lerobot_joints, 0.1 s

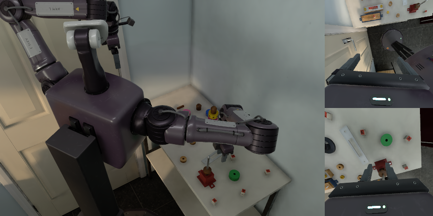R joints 92 74 -123 111 -60 -10 -11, 368 -360 150, 0 0 -100, -71 -70 0, 38. L joints -9 146 58 122 -76 64 122, 322 136 585, 0 0 -100, -70 -71 0, 110. Torso joints 905. Base. Camera -433 -551 1227, 62 38 -69, 49 -87 -5
{"right_j1.pos": 91.9, "right_j2.pos": 74.3, "right_j3.pos": -123.1, "right_j4.pos": 110.8, "right_j5.pos": -60.1, "right_j6.pos": -10.3, "right_j7.pos": -10.9, "right_grip.pos": 35, "left_j1.pos": -8.8, "left_j2.pos": 146.2, "left_j3.pos": 58.2, "left_j4.pos": 122.1, "left_j5.pos": -75.6, "left_j6.pos": 64.4, "left_j7.pos": 122.3, "left_grip.pos": 100, "t1.pos": 904.9, "forward.pos": 0.0, "left.pos": 0.0, "turn_left.pos": 0.0}

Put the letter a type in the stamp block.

{"right_j1.pos": 91.9, "right_j2.pos": 74.0, "right_j3.pos": -123.0, "right_j4.pos": 110.9, "right_j5.pos": -60.2, "right_j6.pos": -10.4, "right_j7.pos": -10.5, "right_grip.pos": 35, "left_j1.pos": -8.7, "left_j2.pos": 145.9, "left_j3.pos": 57.8, "left_j4.pos": 122.1, "left_j5.pos": -75.8, "left_j6.pos": 64.2, "left_j7.pos": 121.9, "left_grip.pos": 100, "t1.pos": 904.9, "forward.pos": -25.0, "left.pos": -14.2, "turn_left.pos": -5.7}
